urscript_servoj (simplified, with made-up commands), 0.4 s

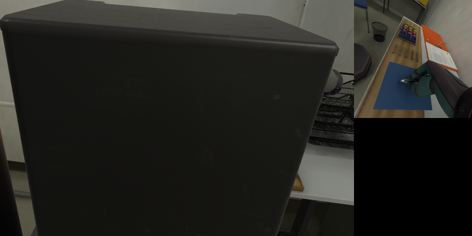R joints 41 70 -15 42 -136 -94 61, 521 -357 97, -12 4 -99, 41 91 -2, 0, tips 15 40 124, 24 52 125, 6 50 125, -10 40 66, -22 39 59. Torso joints 627. Base. Camera -255 5 538, 90 -7 -44, -4 -100 8
servoj([0.7159, 1.2175, -0.2647, 0.7244, -2.3805, -1.6361, 1.0579])
rq_move(255)
set_thumb([0.015, 0.040, 0.124])
set_index([0.024, 0.052, 0.125])
set_middle([0.006, 0.050, 0.125])
set_ring([-0.010, 0.040, 0.066])
set_little([-0.022, 0.039, 0.059])
set_torso([0.627])
set_base([0.000, 0.000, 0.0000])

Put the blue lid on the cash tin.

servoj([0.6818, 1.0444, -0.2963, 0.9654, -2.2648, -1.4543, 1.2655])
set_thumb([0.020, 0.075, 0.105])
set_index([0.018, 0.032, 0.115])
set_middle([0.004, 0.032, 0.114])
set_ring([-0.010, 0.040, 0.061])
set_little([-0.020, 0.040, 0.054])
